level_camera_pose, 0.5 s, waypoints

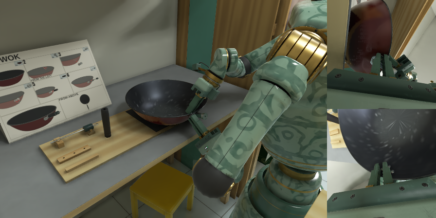R 99 439 751, -51 85 -12, 51 42 75, 9. L 108 461 727, -56 -56 61, 28 -82 -50, 7. Base. Camera 537, 0 50 87, 100 -1 0
R525610438449585488551542575009 L527615432444444561528418450007 B500500500

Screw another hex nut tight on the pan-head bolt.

R525610438449585488551542575006 L527615432444444561534417455022
